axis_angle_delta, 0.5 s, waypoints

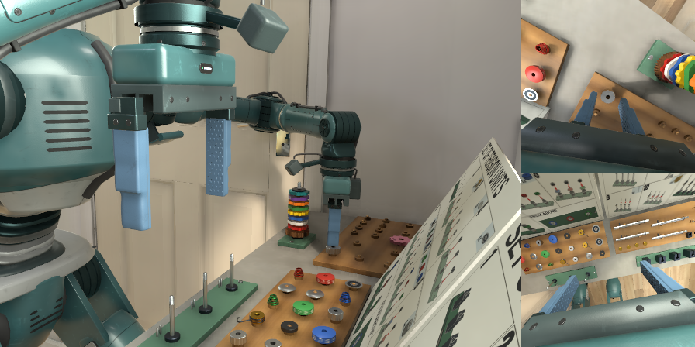R 379 -174 235, 0 0 -100, 0 -100 0, 110. L 388 324 51, -1 0 -100, -26 97 0, 40. Base. Camera 589 -485 326, -40 90 -19, 91 41 2

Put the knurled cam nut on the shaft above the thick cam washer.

right position: 0.0 0.0 0.0
left position: 0.0 0.0 -2.1; rotation: 0.45 0.81 0.38 0.1
base: 0.0 0.0 0.0
